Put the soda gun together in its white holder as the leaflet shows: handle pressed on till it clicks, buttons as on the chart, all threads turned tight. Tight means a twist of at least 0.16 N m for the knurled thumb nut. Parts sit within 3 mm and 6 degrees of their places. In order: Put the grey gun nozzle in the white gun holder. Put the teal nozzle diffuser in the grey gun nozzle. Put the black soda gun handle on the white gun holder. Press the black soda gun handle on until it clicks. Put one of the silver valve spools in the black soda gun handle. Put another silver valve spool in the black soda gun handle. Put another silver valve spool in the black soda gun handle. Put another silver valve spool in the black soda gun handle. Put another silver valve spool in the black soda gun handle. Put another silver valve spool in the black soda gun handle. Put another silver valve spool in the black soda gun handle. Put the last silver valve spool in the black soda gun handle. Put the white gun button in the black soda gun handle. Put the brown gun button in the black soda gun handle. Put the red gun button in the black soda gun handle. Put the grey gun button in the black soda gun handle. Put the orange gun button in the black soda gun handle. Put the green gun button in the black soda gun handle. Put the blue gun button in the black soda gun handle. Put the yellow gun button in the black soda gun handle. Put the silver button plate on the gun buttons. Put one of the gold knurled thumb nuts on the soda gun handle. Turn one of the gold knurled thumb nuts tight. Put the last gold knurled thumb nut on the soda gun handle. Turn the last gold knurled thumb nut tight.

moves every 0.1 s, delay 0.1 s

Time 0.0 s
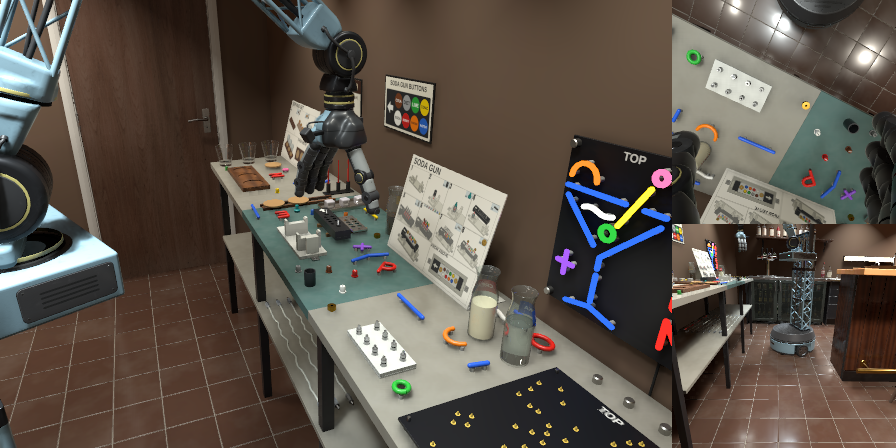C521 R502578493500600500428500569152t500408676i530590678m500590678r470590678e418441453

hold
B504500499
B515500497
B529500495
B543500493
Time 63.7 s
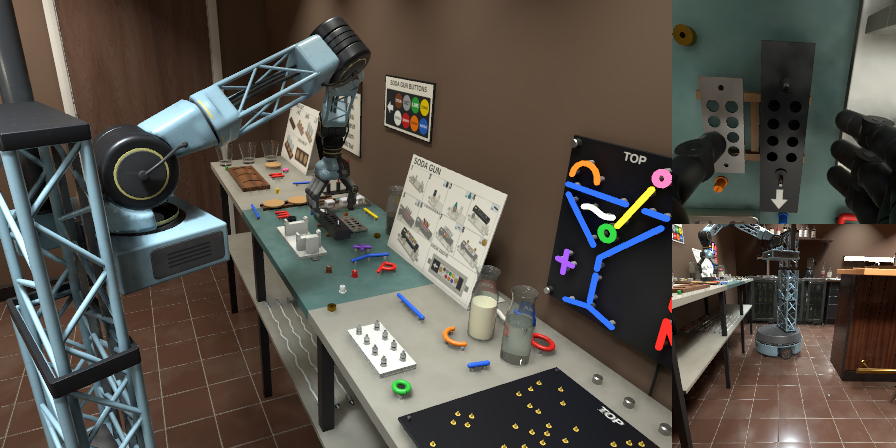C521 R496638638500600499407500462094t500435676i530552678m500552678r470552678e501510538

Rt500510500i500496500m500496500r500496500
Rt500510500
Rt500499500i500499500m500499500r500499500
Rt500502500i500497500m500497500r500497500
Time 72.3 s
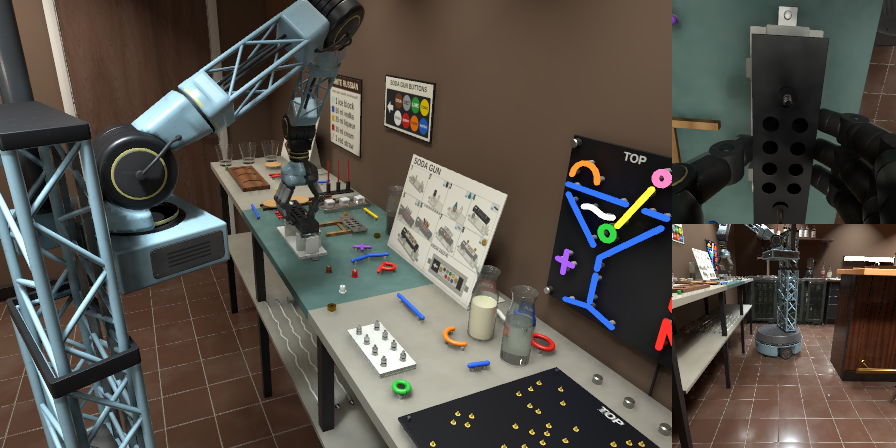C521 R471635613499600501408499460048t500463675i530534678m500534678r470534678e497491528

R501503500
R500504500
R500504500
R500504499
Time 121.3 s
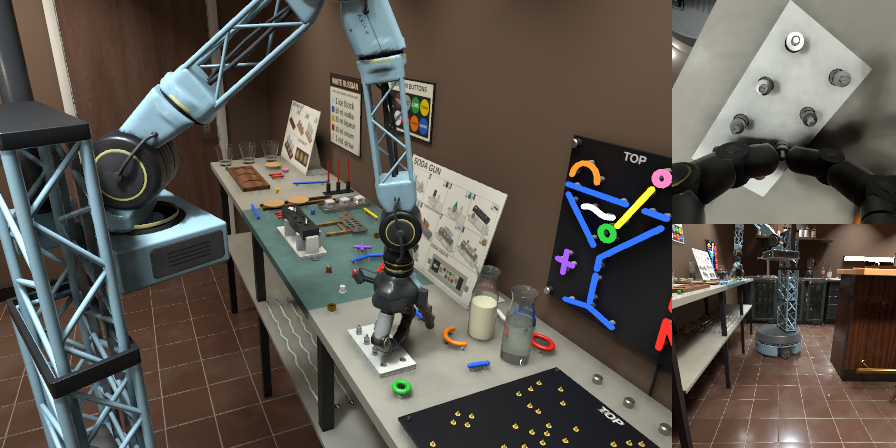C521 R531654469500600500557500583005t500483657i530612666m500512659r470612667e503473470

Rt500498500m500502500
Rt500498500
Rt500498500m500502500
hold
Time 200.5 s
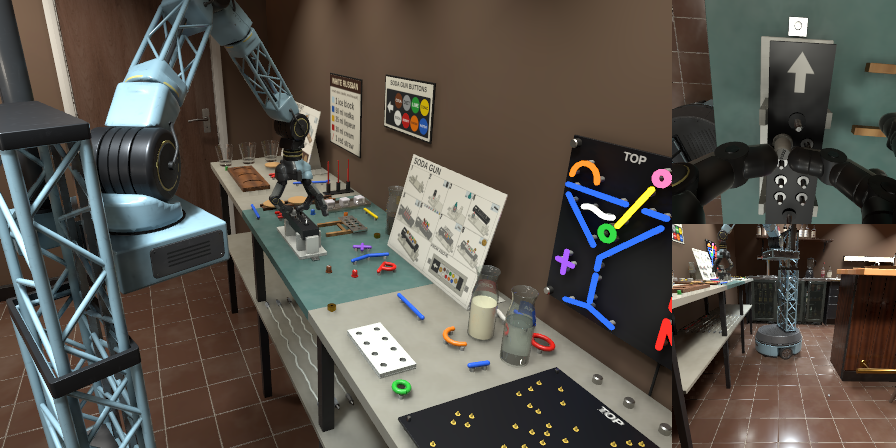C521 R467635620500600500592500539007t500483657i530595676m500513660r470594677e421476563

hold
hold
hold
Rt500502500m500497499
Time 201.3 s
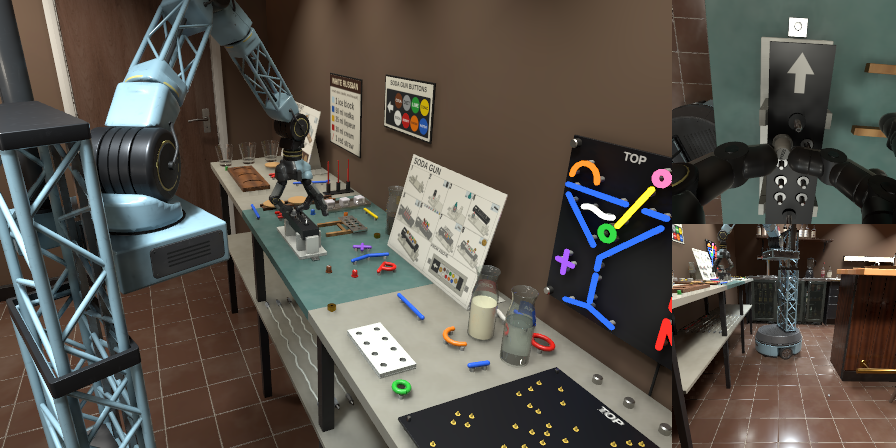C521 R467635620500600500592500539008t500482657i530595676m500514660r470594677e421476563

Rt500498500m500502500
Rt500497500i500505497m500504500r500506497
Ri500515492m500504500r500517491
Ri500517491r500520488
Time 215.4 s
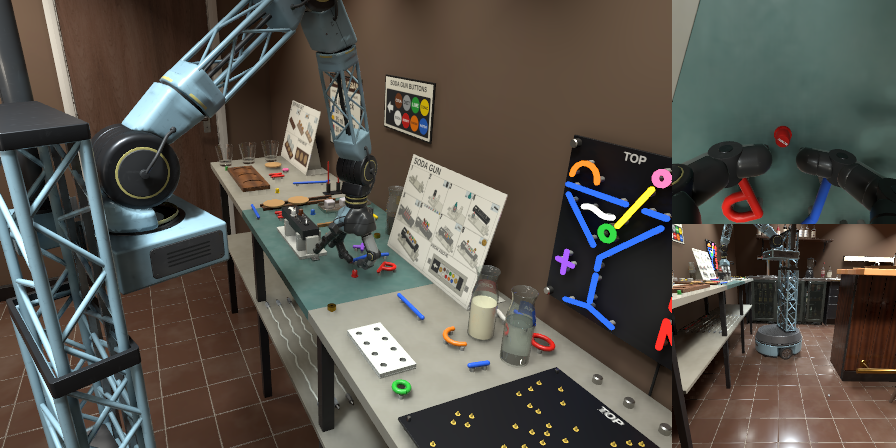C521 R513653558500600499428500570019t500478658i530625657m500520660r470624657e486476525

R499515500
R500508499
R500503499
hold
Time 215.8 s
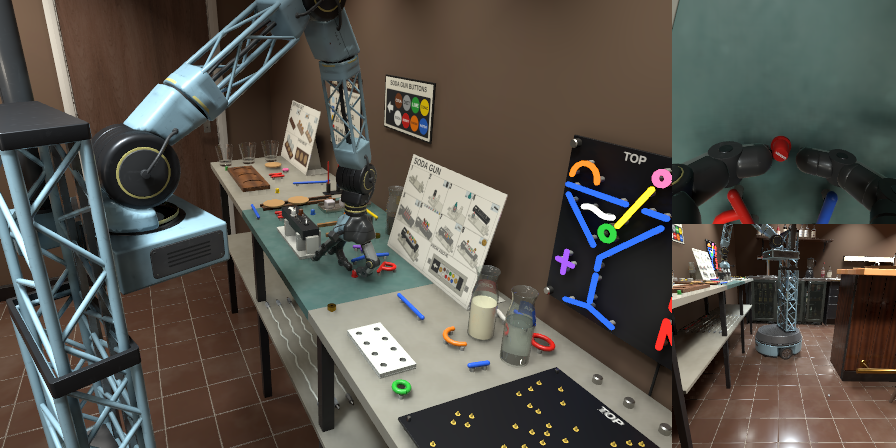C521 R513657558500600499428500570019t500478658i530625657m500520660r470624657e488479527

hold
Rt500504500m500497500
Rt500505500m500495500
hold
Rt500504500m500495500
Rt500503500m500495500
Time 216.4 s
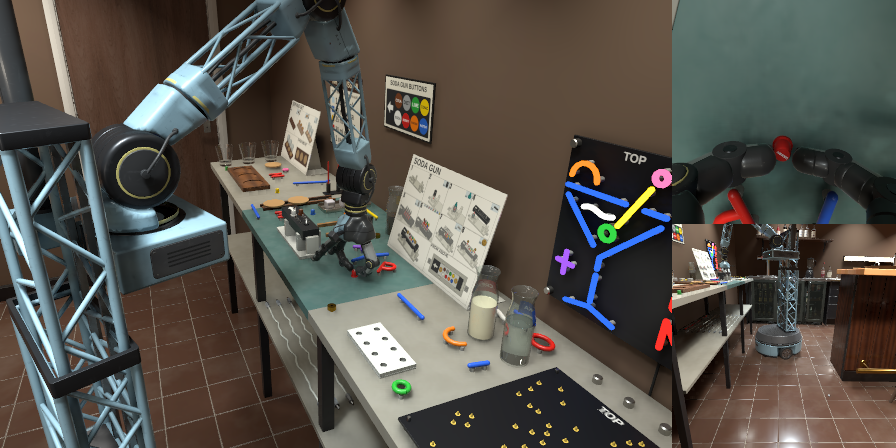C521 R513657558500600499428500570011t500482658i530625657m500516660r470624657e488479527

Rt500503500
Rt500499499i500499501m500498499r500499501
Rt500501498i500493506m500496497r500496504
Rr500493506
Rt500503499i500492506m500495498r500492506
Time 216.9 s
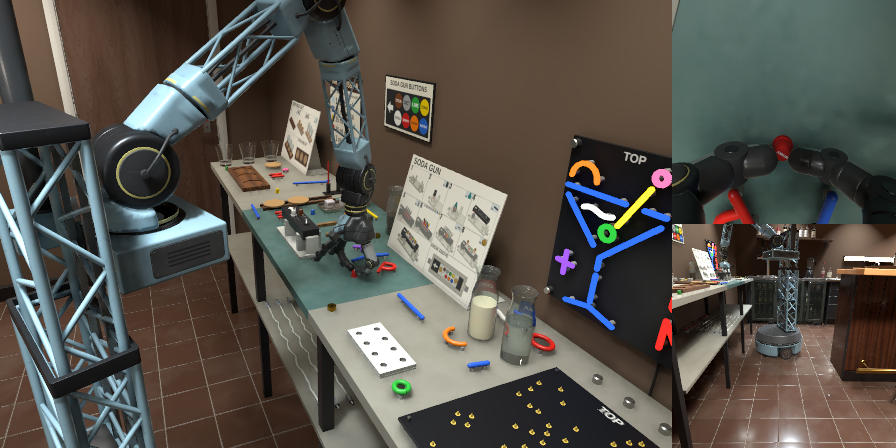C521 R513657558500600499428500570008t500482657i530620661m500514659r470621660e488479527

Rt500504499i500492506r500492506
Ri500492506r500492506
Ri500492505m500495498r500492505
R500493500t500504498i500492505r500492505
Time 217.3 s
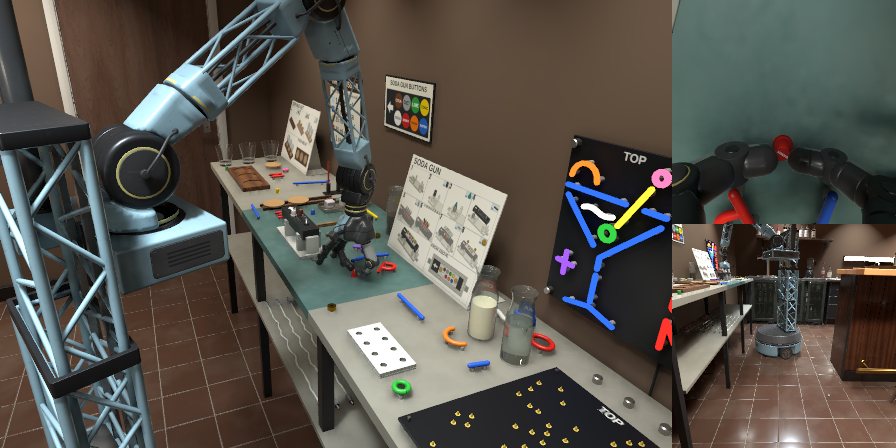C521 R513657558500600499428500570008t500483658i530611668m500514660r470611667e488479527

R500481500i500492505r500492505
R497467501500497500500i500492505r500492505
R493458503500493500500i500492505r500492505
R487459506500487500500i500494503r500491504
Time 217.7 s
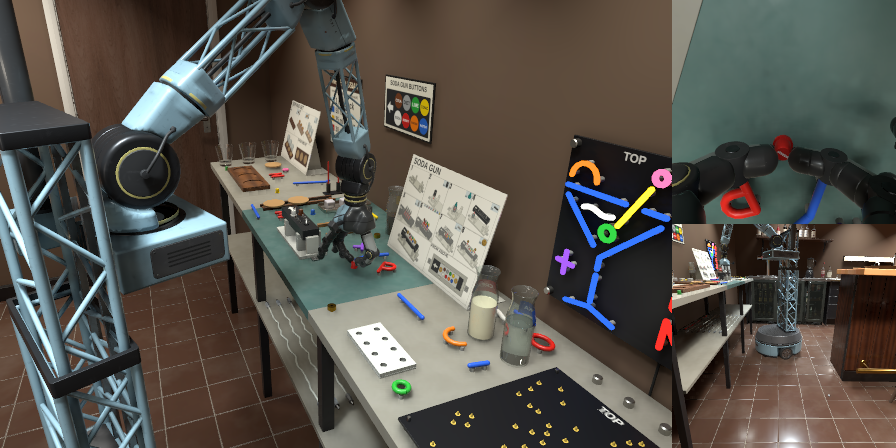C521 R512645558500600499425500566008t500483658i530601674m500514660r470602673e483470521

R479468509500481500500
R471478514500475500500
R465487519500472500500i500497501r500499501
R463493523500470500500
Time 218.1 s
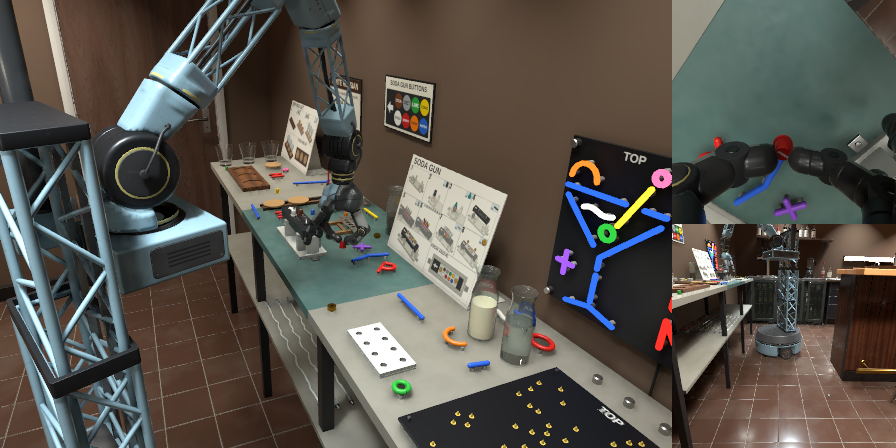C521 R501635563501600500408501539008t500483658i530597675m500514660r470595676e475463518

R464495528500469501500e488497511
R465494533500470501500e489500513
R464493540500471500500e490502515
R463493545500478500500e489504518
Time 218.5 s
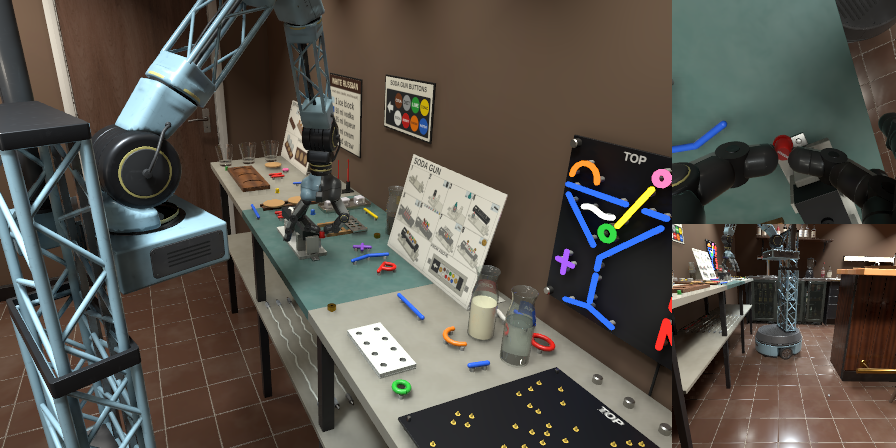C521 R486633576500600500400500496008t500483658i530595676m500514660r470595676e470462523

R463492550
R467492553
R472491556500500500500
R480494553
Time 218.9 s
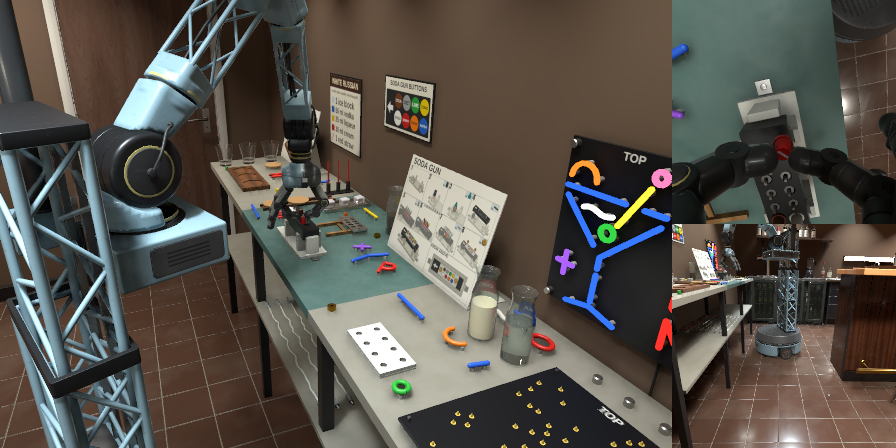C521 R471629601500600499401500486008t500483658i530595676m500514660r470595676e464465533

R487497548
R493502538
R497509526
R498511513
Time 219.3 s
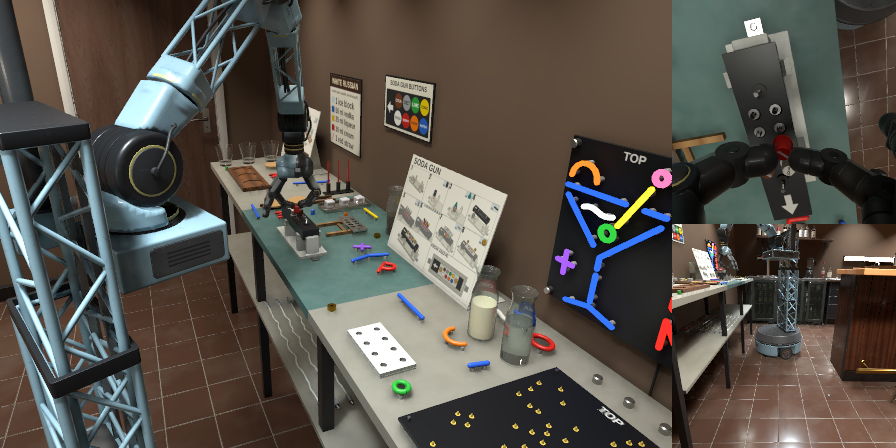C521 R468630614500600499401500486008t500483658i530595676m500514660r470595676e463471542

R499506505
hold
R500499500501500500500
hold
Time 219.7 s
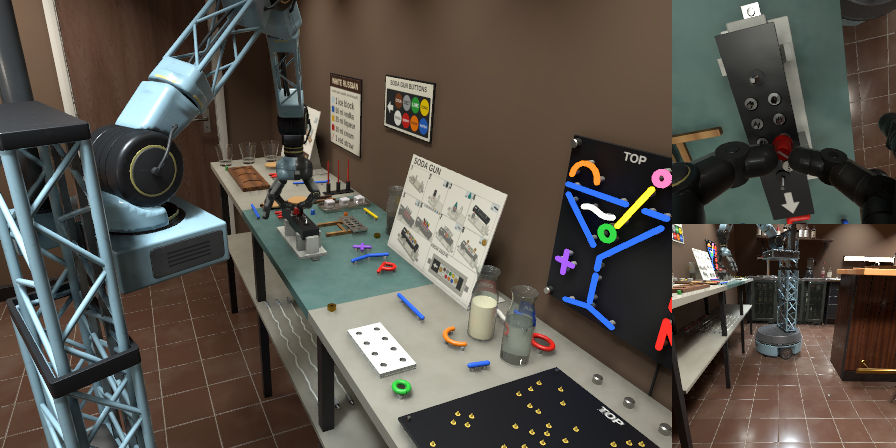C521 R468632616500600500401500487008t500483658i530595676m500514660r470595676e463472543

R500501500
R500502500
R499504500
R499504501
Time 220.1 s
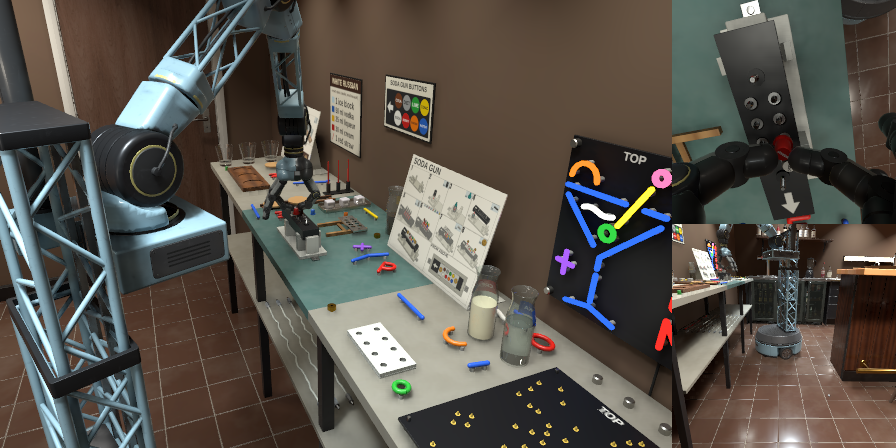C521 R468633616500600500401500487008t500483658i530595676m500514660r470595676e463473544

R499504501
R500505500
R500506500
R500506500
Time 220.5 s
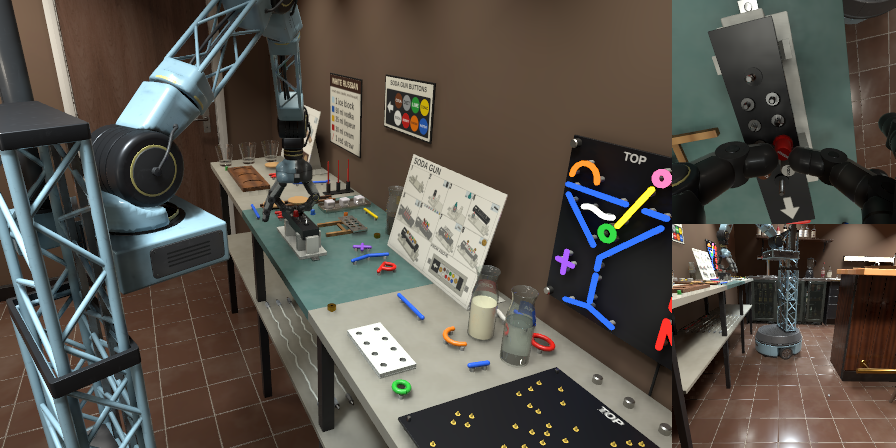C521 R468635616500600500401500487008t500483658i530595676m500514660r470595676e463474545

R500504500
hold
R500500500
hold
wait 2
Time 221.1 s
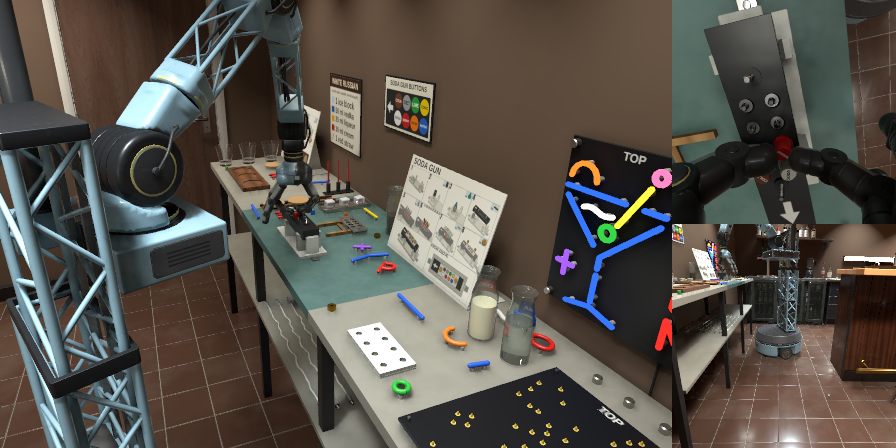C521 R467636616500600500401500487008t500483658i530595676m500514660r470595676e463475545

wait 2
Rt500503498m500496498
R501500500t500501499m500498499
Rt500499500m500501500
hold
Rt500499500
Rt500498500m500502500
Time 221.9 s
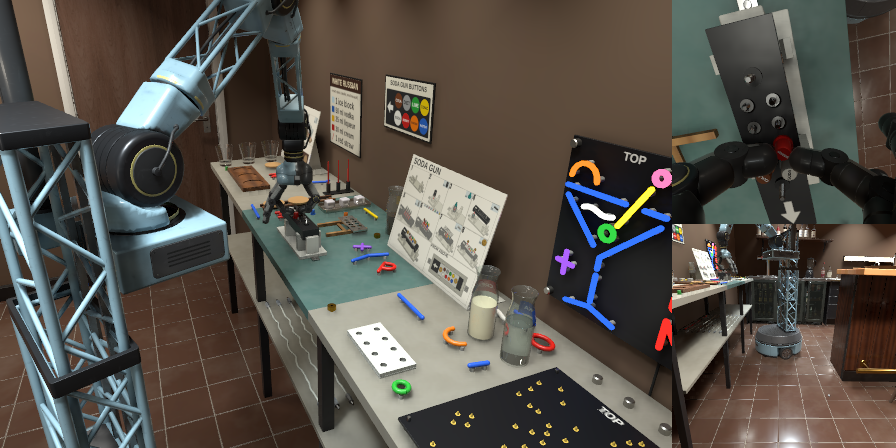C521 R468636616500600500401500487009t500482658i530595676m500515660r470595676e463475545

Rt500497500m500504500
R500500499t500497500
Ri500514492r500514492
Rt500499500i500517491r500517491
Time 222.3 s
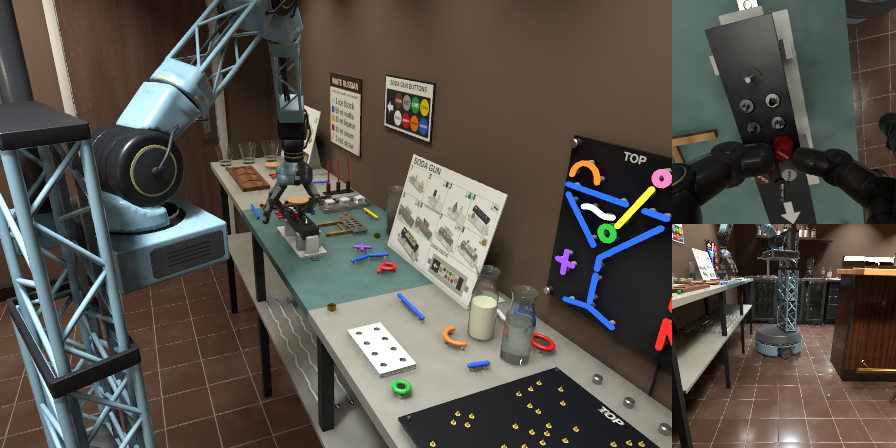C521 R468636616500600500401500487016t500479658i530597675m500518660r470597675e463475545

Ri500517490r500517490
Ri500515490r500516489
Ri500513490r500512490
Ri500510492r500510492
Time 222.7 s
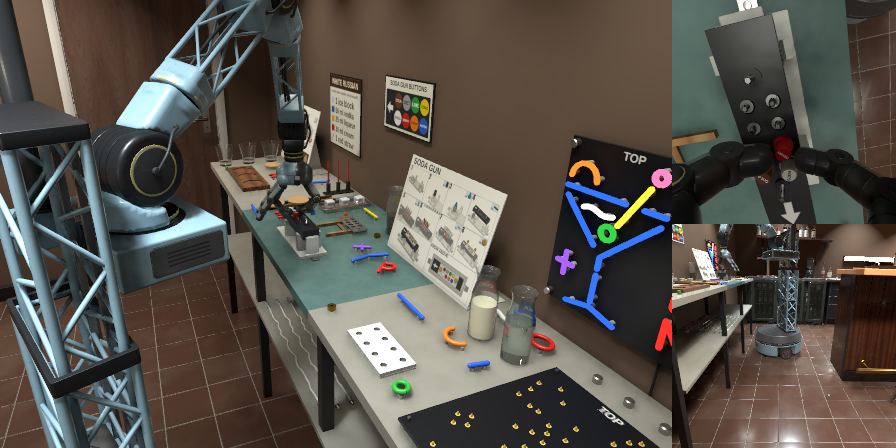C521 R468636616500600500401500487016t500479658i530619662m500518660r470619662e463475545

Ri500506495
R500499500
R500492500
R500483500
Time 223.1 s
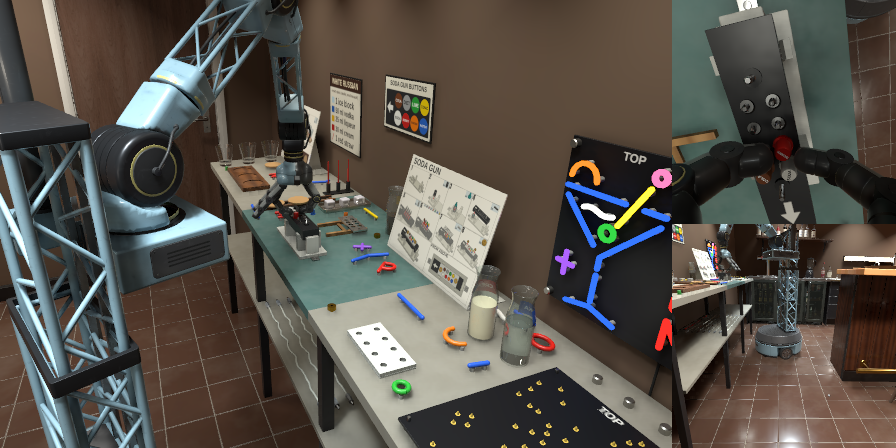C521 R468635616500600500401500487016t500479658i530625657m500518660r470625657e463474545

R500476500
R500475499
R500484500
R500493500
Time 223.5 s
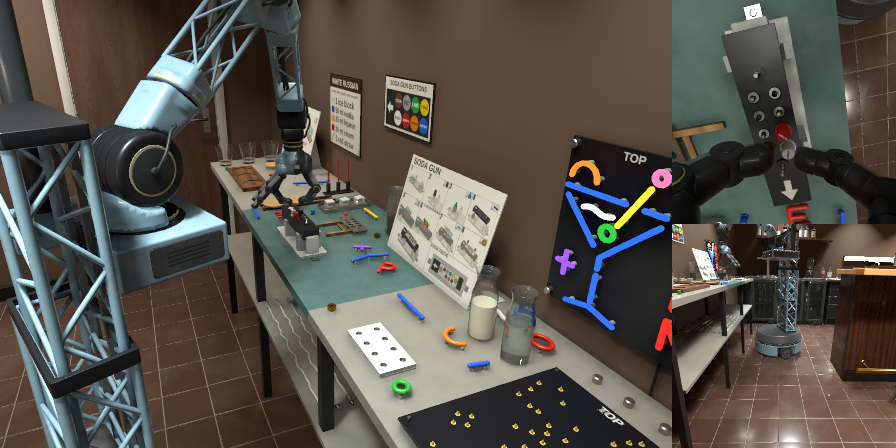C521 R468626616501600500401501486016t500479658i530625657m500518660r470624657e462469540

hold
hold
B500500501
B500500506
B500500514
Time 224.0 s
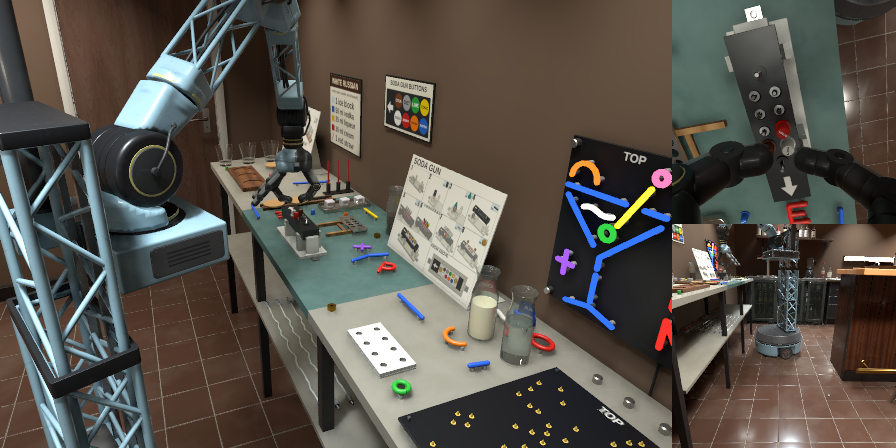C521 R467626616500600500401500486016t500479658i530625657m500518660r470624657e462469540

B500500523
R499500500 B500500530
R499500500 B500500537
R499500500 B500500544
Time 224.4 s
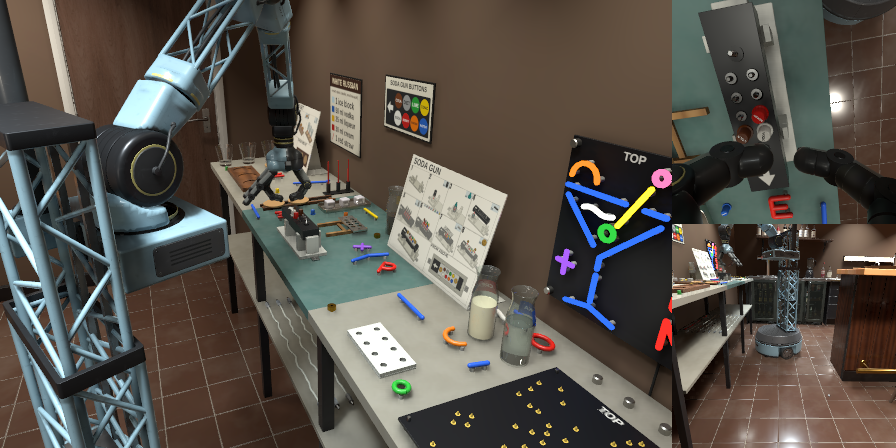C521 R456626621500600500402500480016t500479658i530625657m500518660r470624657e455469545

B500500552
R499500500 B500500558
R499500500 B500500563
B500500568
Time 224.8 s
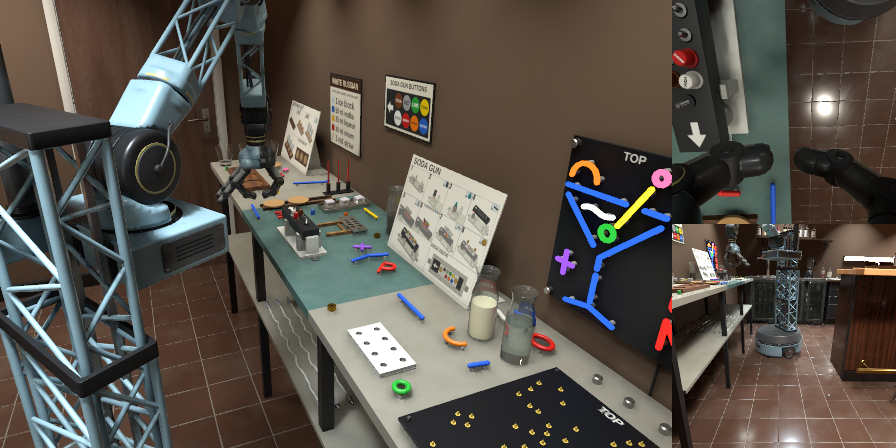C521 R430626628500600500406500465016t500479658i530625657m500518660r470624657e439469553

R499499500500499500500 B500500573
B500500577
B500500579
B500500581
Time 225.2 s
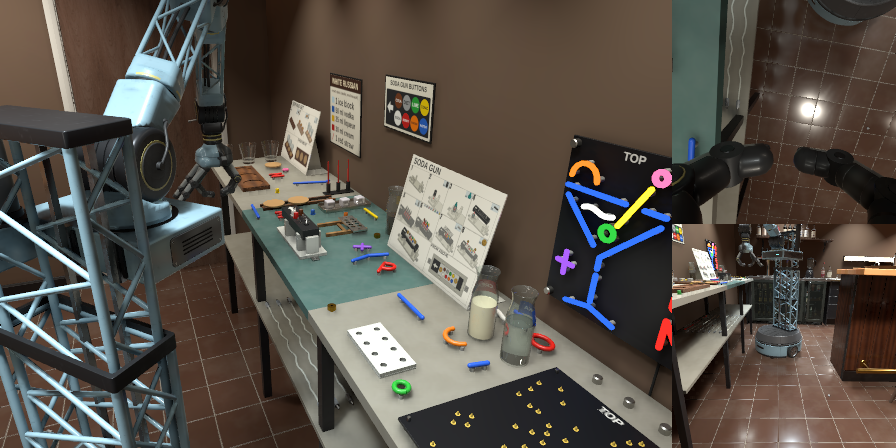C521 R393626631500600500416500445016t500479658i530625657m500518660r470624657e417469560

B500500583
B500500584
B500500583
B500500582
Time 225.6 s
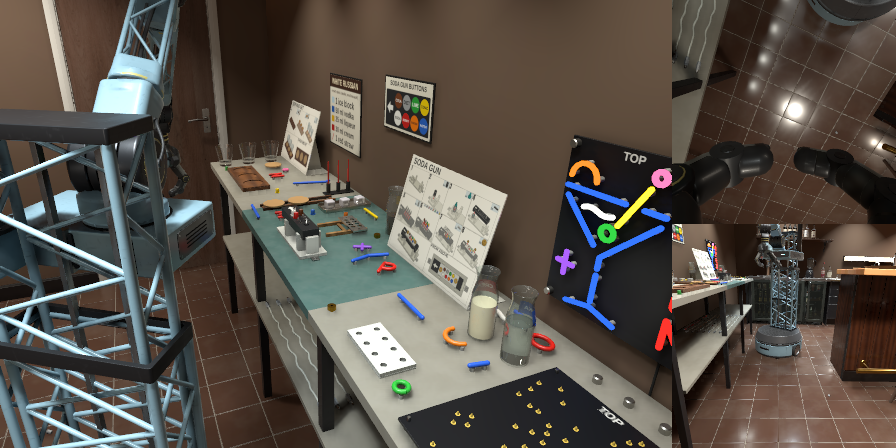C521 R352626625500600500431500427016t500479658i530625657m500518660r470624657e392469562

B500500580
B500500577
B500500574
B500500570
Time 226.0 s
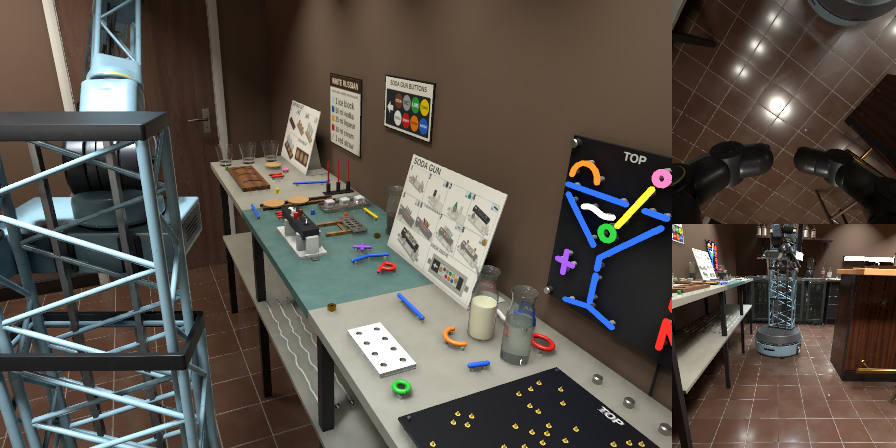C521 R315626610500600500450500414016t500479658i530625657m500518660r470624657e369469558

B500500565
B500500559
R501500500 B500500554
B500500547
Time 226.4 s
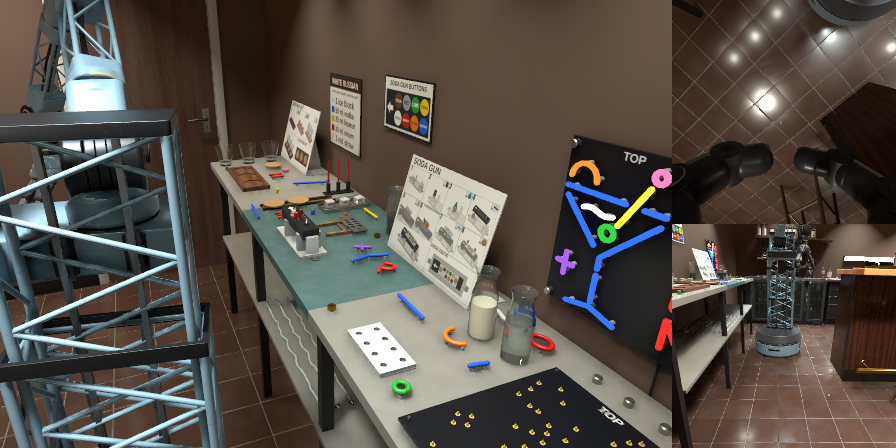C521 R289626592500600500466500406016t500479658i530625657m500518660r470624657e351469551

B500500540
R501500501 B500500533
B500500525
R501500501 B500500517
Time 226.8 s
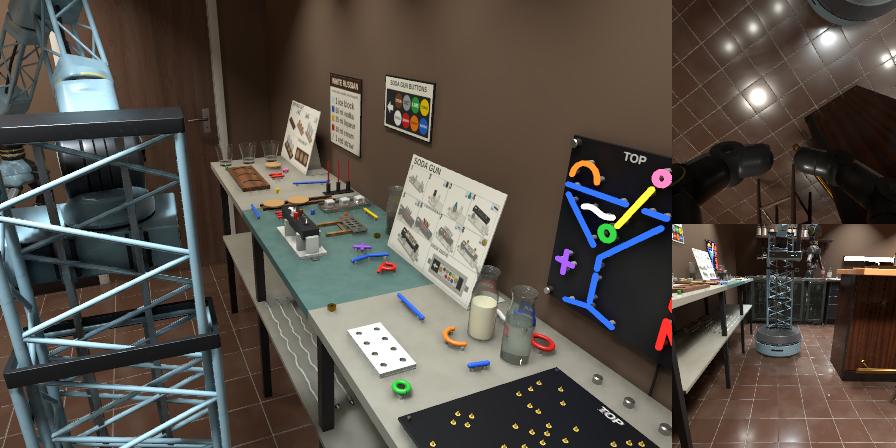C521 R274626580500600500477500403016t500479658i530625657m500518660r470624657e342469546

R502500501500501500500 B500500509
hold
hold
hold
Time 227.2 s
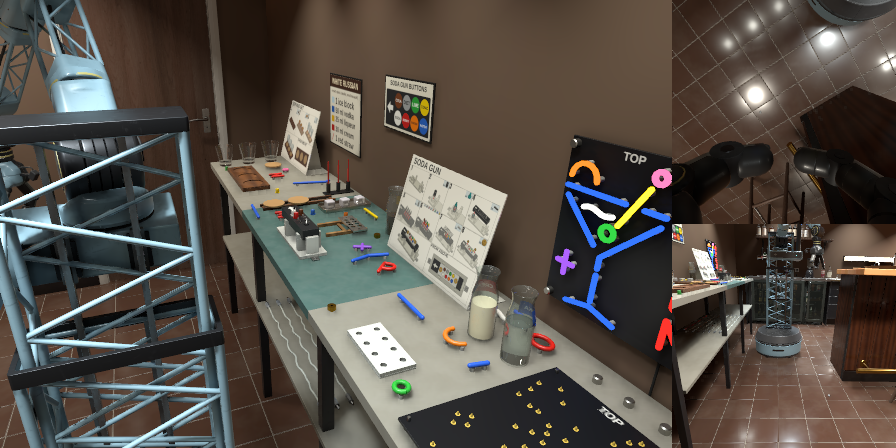C521 R272626577500600500478500402016t500479658i530625657m500518660r470624657e341469545

B502500500
B507500500
B513500500
B521500500
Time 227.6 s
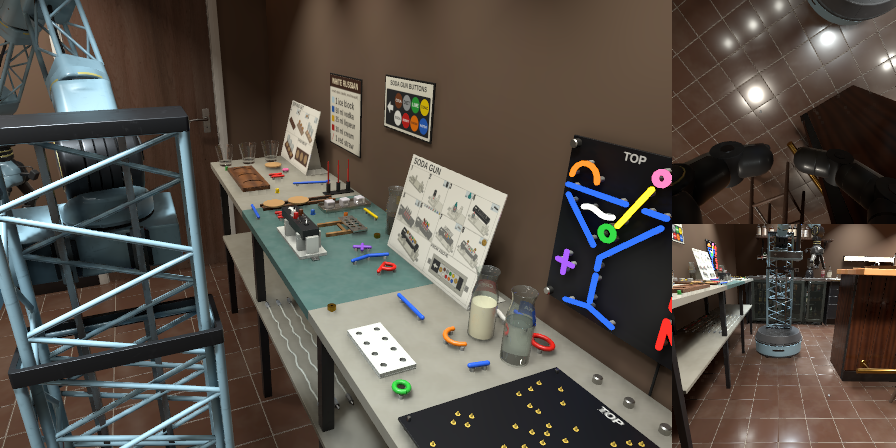C521 R271626579500600500478501402016t500479658i530625657m500518660r470624657e340469548

B528500501
B535500501
B540500501
B547500501
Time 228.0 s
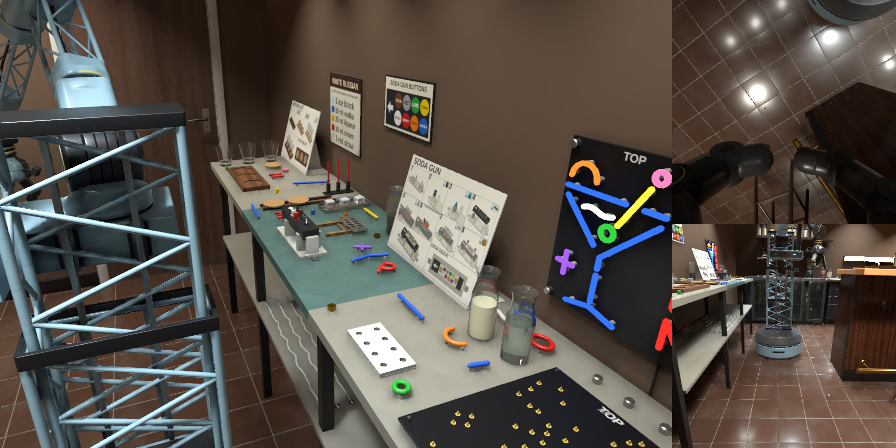C521 R265626591500600500479500402016t500479658i530625657m500518660r470624657e334469560

B552500501
B558500501
B562500502
B566500502
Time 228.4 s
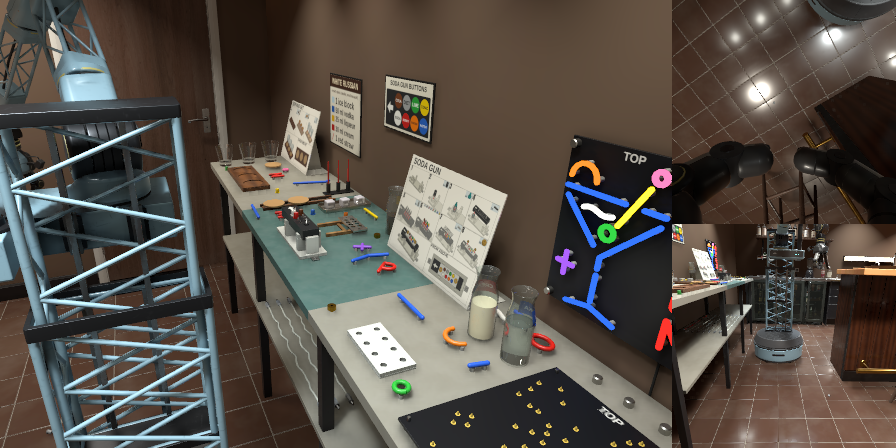C521 R256626612500600500479500402016t500479658i530625657m500518660r470624657e325469581

B569500502
B573500502
B575500503
B576500503
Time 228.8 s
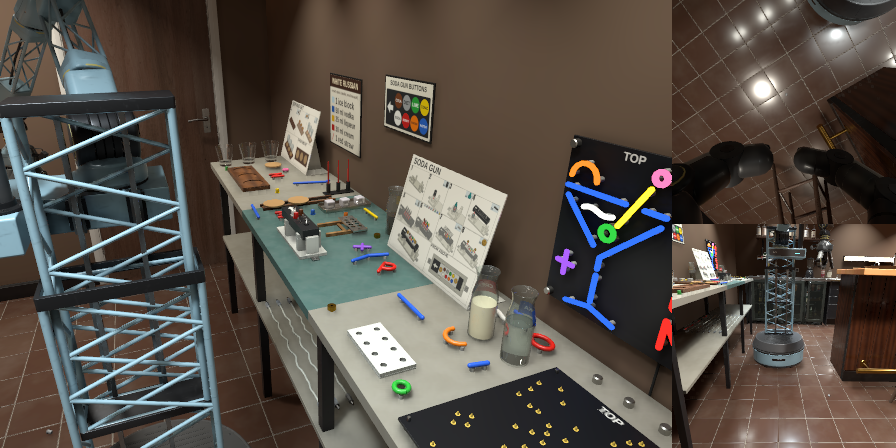C521 R244626639500600500479500402016t500479658i530625657m500518660r470624657e314469608

B577500502
B577500502
B577500502
B576500503
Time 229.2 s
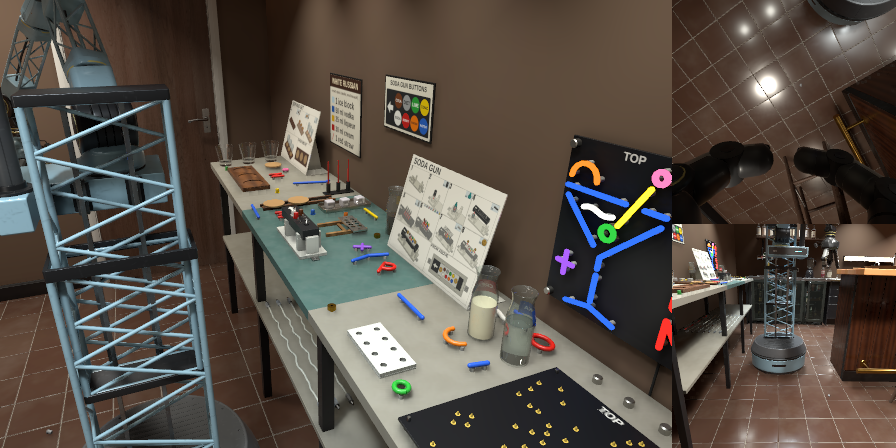C521 R231626668500600500480500402016t500479658i530625657m500518660r470624657e301469637

B574500502
B571500502
B568500502
B564500502
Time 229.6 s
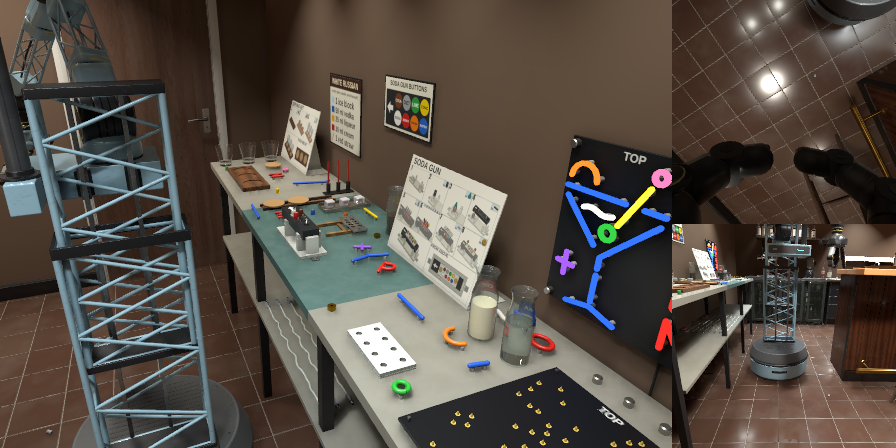C521 R219626694500600500481500402016t500479658i530625657m500518660r470624657e289469664

B559500502
B554500502
B550500502
B544500501
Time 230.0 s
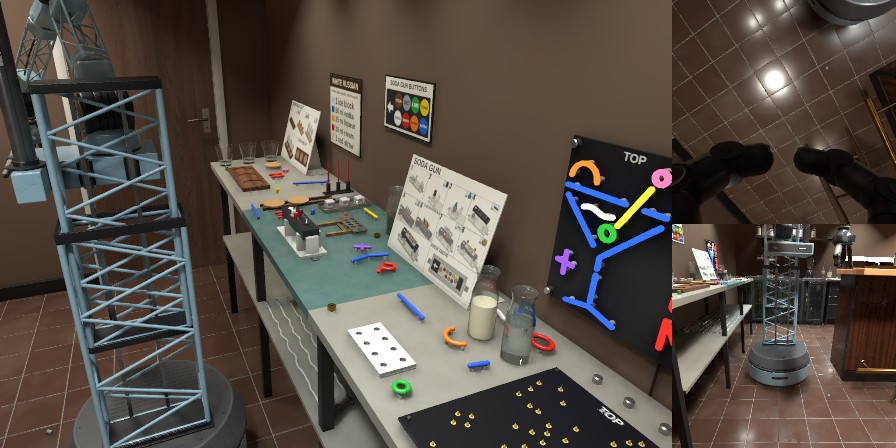C521 R209626714500600500481500402016t500479658i530625657m500518660r470624657e279469685

B538500501
B531500501
B524500501
B517500500
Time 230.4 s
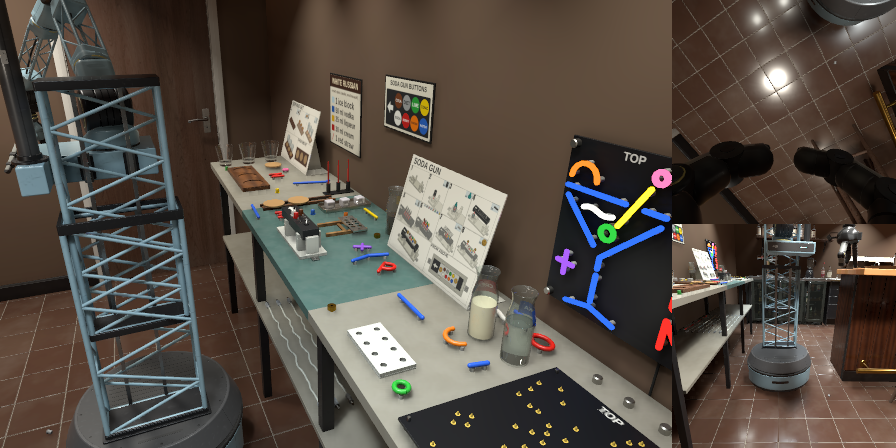C521 R203626727500600500481500402016t500479658i530625657m500518660r470624657e273469697

B510500500
hold
hold
hold
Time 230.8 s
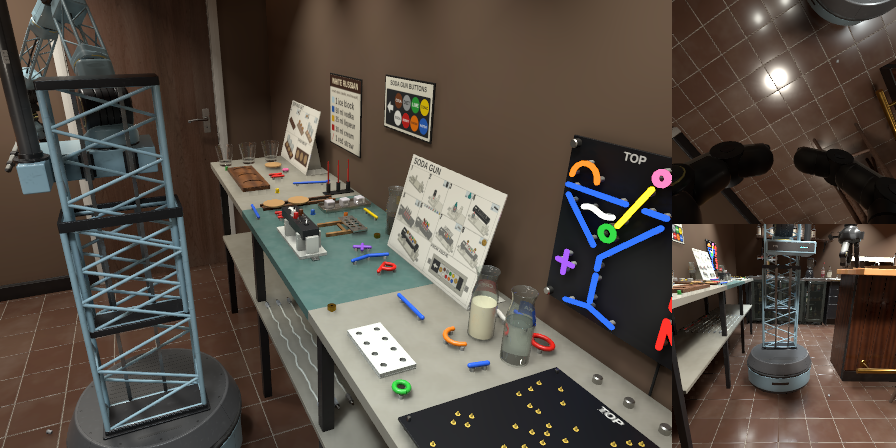C521 R202626728500600500482500402016t500479658i530625657m500518660r470624657e272469699

hold
hold
R500501500
R500504500e500504500
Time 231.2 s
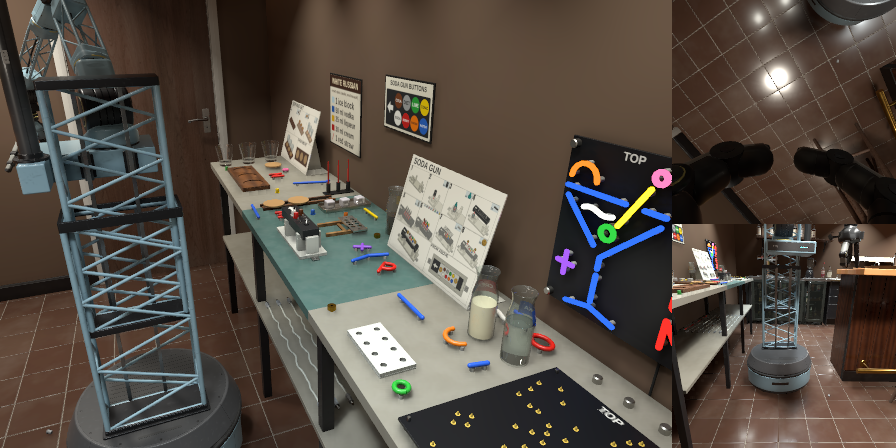C521 R202626729500600500481500402016t500479658i530625657m500518660r470624657e272469699

R500508500e500509500
R500512500e501513500
R500515500e501516500
R501519500e500519500
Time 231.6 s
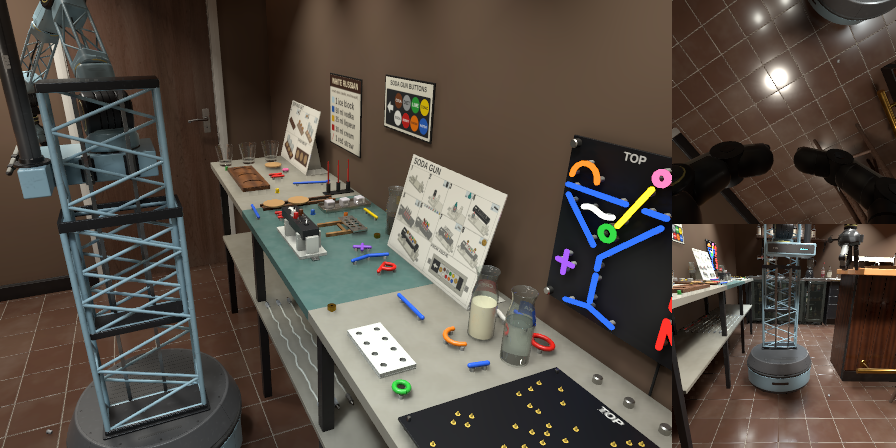C521 R202631729500600500481500402016t500479658i530625657m500518660r470624657e272474699

R500523500e499521500
R500526500e498524501
R500527500e498525501
R501524500e500523500
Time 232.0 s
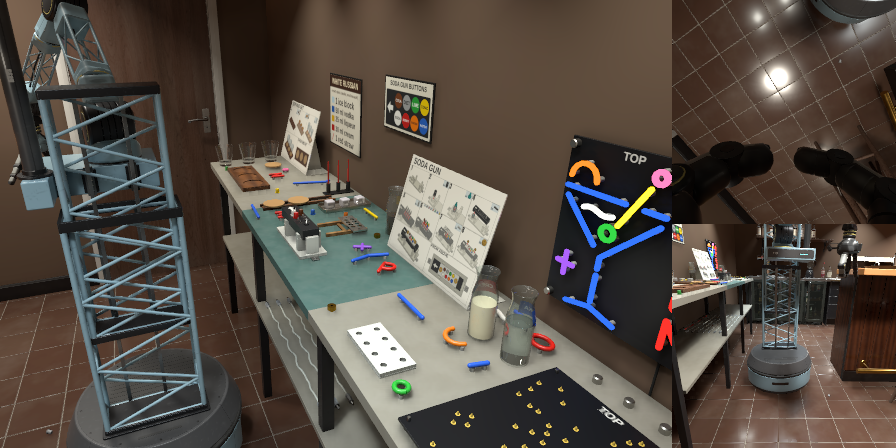C521 R202641729500600500481500402016t500479658i530625657m500518660r470624657e272484700

R501522500e500522500
R500521500e500521500
R500520500e500521500
R500520500e500521500
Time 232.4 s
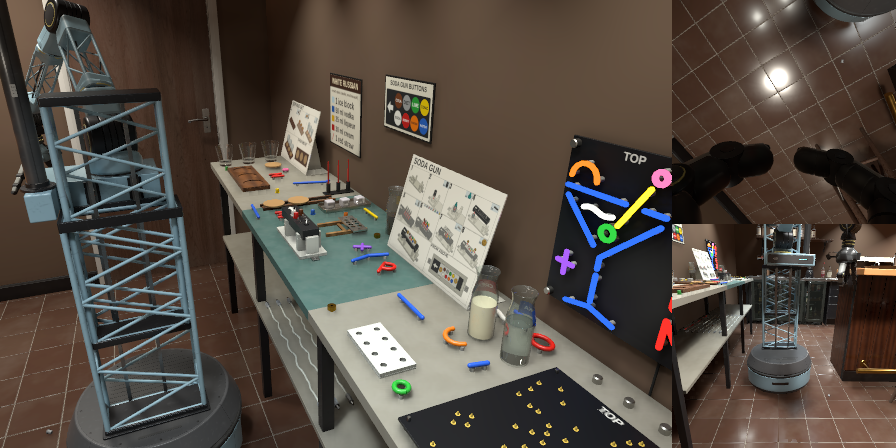C521 R202651729500600500481500402016t500479658i530625657m500518660r470624657e272493700

R501520500e501520500
R500522500e500521500
R500521500e500521500
R500520500e500521499
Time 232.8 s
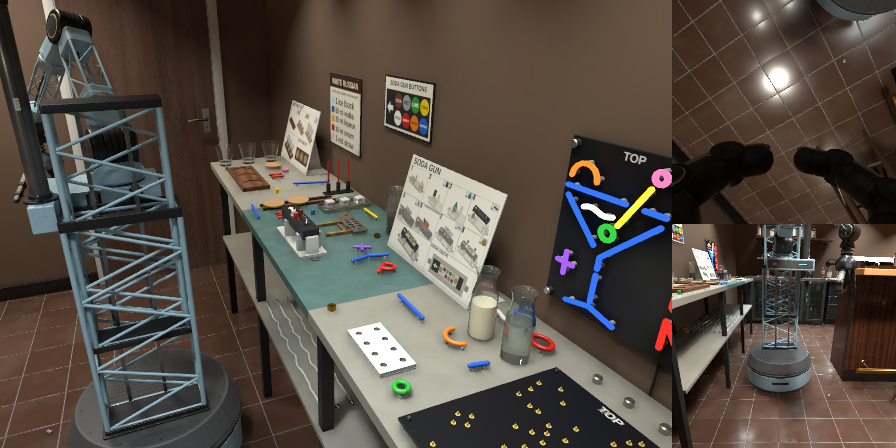C521 R202659729500600500481500402016t500479658i530625657m500518660r470624657e272502700

R500521500e500521500
R500522500e500522500
R500521500e500522500
R500522500e500522500
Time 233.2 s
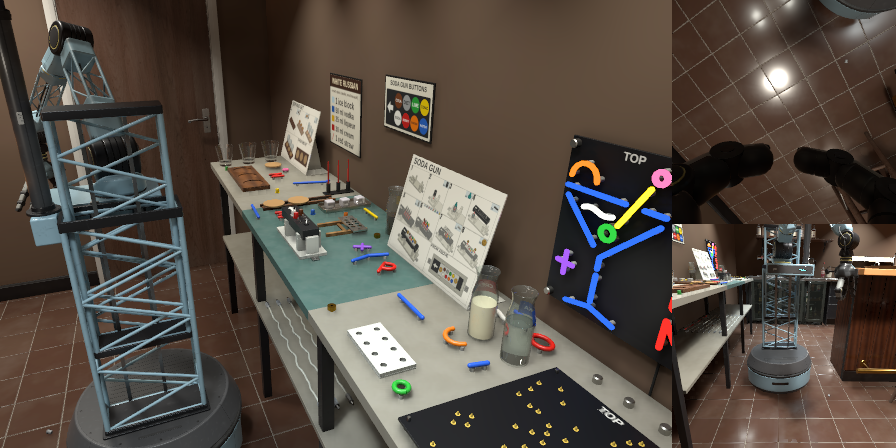C521 R202668729500600500481500402016t500479658i530625657m500518660r470624657e272511700

R500521500e500522500
R500521500e500522500
R501520500e501521499
R501522500e500522500
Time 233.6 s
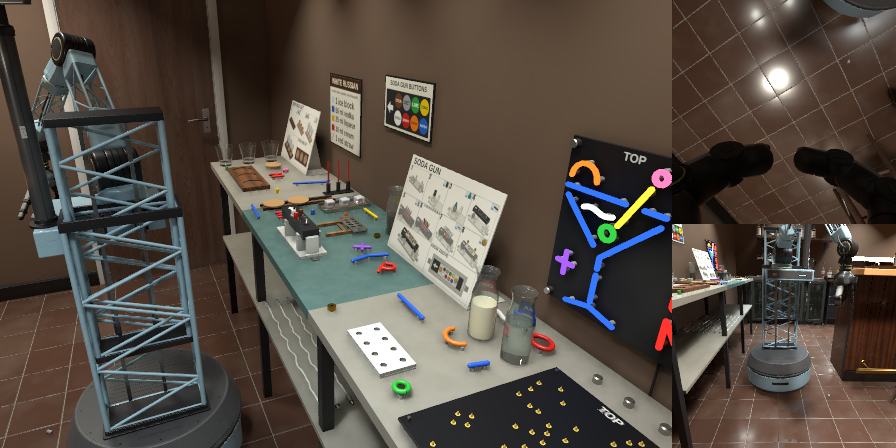C521 R202677729500600500481500402016t500479658i530625657m500518660r470624657e272519700

R500523500e499523500
R500522500e500522500
R500521500e500522500
R500522500e500522500
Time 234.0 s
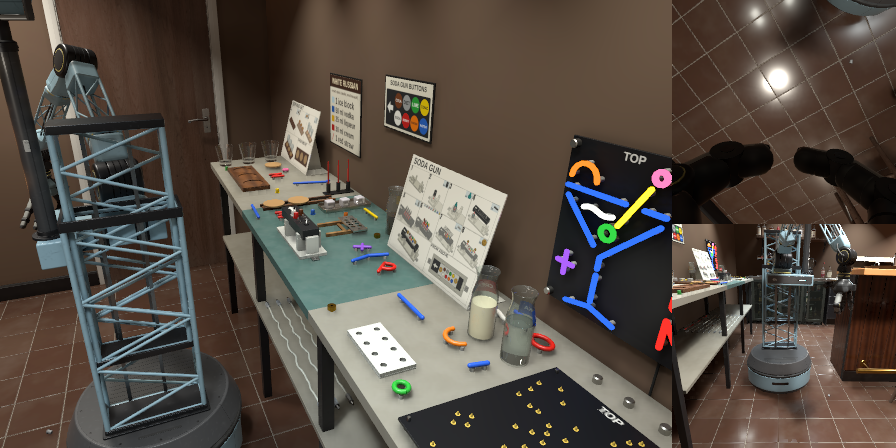C521 R202686729500600500481500402016t500479658i530625657m500518660r470624657e272529700

R500522500e500522500
R500522500e500522500
R501522500e500522500
R500522500e500522500
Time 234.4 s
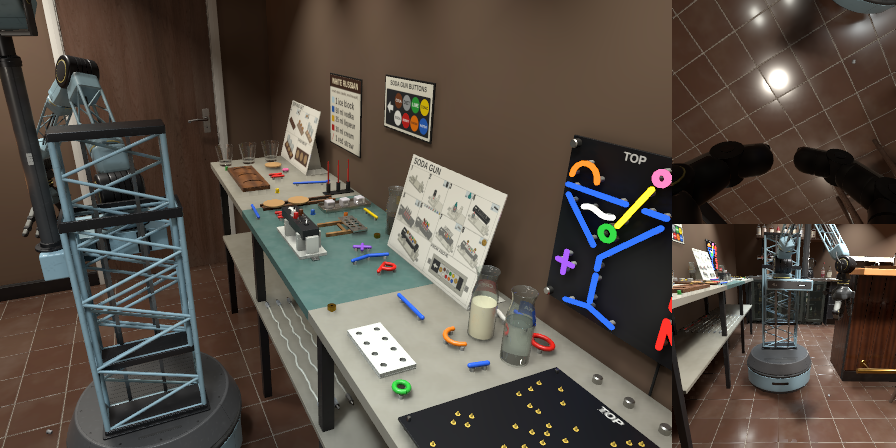C521 R202695729500600500481500402016t500479658i530625657m500518660r470624657e272538700

R500522500e500522500
R500521500e500522500
R501521500e501521500
R500520500e501521500
